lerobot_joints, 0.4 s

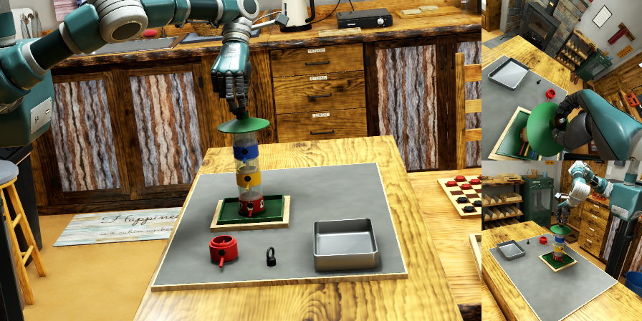R joints 116 1 -118 63 -72 112 -31, 581 -18 269, -1 1 -100, -15 -99 0, 27, tips 15 26 124, 24 68 125, 6 67 125, -10 40 66, -22 39 59. Torso joints 730. Base. Camera 790 -1610 644, -13 95 -30, 99 11 -10
{"j1.pos": 115.7, "j2.pos": 1.0, "j3.pos": -117.9, "j4.pos": 62.8, "j5.pos": -72.4, "j6.pos": 112.4, "j7.pos": -31.1, "grip.pos": 28, "thumb_x.pos": 15.1, "thumb_y.pos": 25.8, "thumb_z.pos": 124.0, "index_x.pos": 24.2, "index_y.pos": 67.7, "index_z.pos": 125.1, "middle_x.pos": 6.4, "middle_y.pos": 67.4, "middle_z.pos": 125.3, "ring_x.pos": -9.6, "ring_y.pos": 40.4, "ring_z.pos": 65.9, "little_x.pos": -21.6, "little_y.pos": 39.1, "little_z.pos": 59.3, "t1.pos": 730.3, "forward.pos": 0.0, "left.pos": 0.0, "turn_left.pos": 0.0}

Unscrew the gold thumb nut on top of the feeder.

{"j1.pos": 121.8, "j2.pos": 11.4, "j3.pos": -116.7, "j4.pos": 87.3, "j5.pos": -88.9, "j6.pos": 93.2, "j7.pos": -58.8, "grip.pos": 10, "thumb_x.pos": 16.5, "thumb_y.pos": 41.1, "thumb_z.pos": 119.9, "index_x.pos": 22.5, "index_y.pos": 60.6, "index_z.pos": 123.1, "middle_x.pos": 6.3, "middle_y.pos": 59.8, "middle_z.pos": 122.6, "ring_x.pos": -9.6, "ring_y.pos": 40.4, "ring_z.pos": 62.9, "little_x.pos": -20.4, "little_y.pos": 39.2, "little_z.pos": 55.8, "t1.pos": 730.0, "forward.pos": -0.1, "left.pos": 0.0, "turn_left.pos": 0.0}
